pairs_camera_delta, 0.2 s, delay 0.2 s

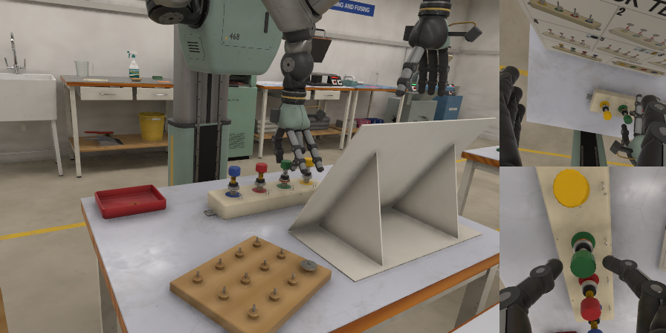R 93 -15 886, -7 95 31, 47 30 -83, 43, tips 0 -31 145, 23 104 128, 0 30 147, -23 104 128. L 376 -174 784, -7 95 31, -76 15 -63, 126, tips 0 76 145, 23 -74 147, 0 -74 147, -23 -74 147. Base. Camera 357, 7 -95 -30

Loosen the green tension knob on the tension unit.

R: position x=+0 y=+0 z=-1 rotation rx=-3.5 ry=+47.6 rz=+15.2 grip=-1 thumb thumb_x=+0 thumb_y=+0 thumb_z=+0 index index_x=+0 index_y=+0 index_z=+0 middle middle_x=+0 middle_y=+0 middle_z=+0 ring ring_x=+0 ring_y=+0 ring_z=+0 | L: position x=+0 y=+0 z=-1 rotation rx=+0.0 ry=+0.0 rz=-0.1 | base forward=+0 left=+0 turn_left=+0.0
